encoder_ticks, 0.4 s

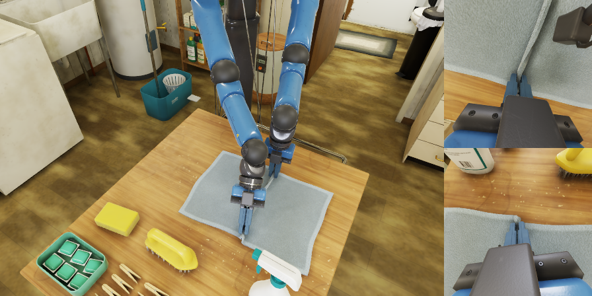R joints -2 57 27 -24 -48 38, 851 -261 21, 61 -29 -74, -43 -90 0, 6. L joints -28 58 34 1 -87 -7, 666 -100 16, 7 -6 -100, -57 -82 0, 8. Torso joints 605. Camera 1285 -427 805, -69 16 -70, 23 97 0
2029,2696,2360,1770,1504,2479,6,1729,2713,2435,2057,1054,1972,8,605

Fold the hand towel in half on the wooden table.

2032,2665,2539,1801,1355,2427,0,1730,2739,2495,2043,966,1941,8,604
